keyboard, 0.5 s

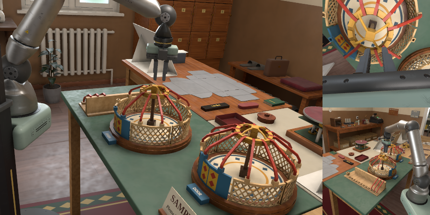R 30 363 1138, 1 100 0, 100 0 7, 22. Base. Camera 596, 4 39 92, 100 -10 0

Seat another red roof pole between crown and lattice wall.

> a99 f19 w90 e57
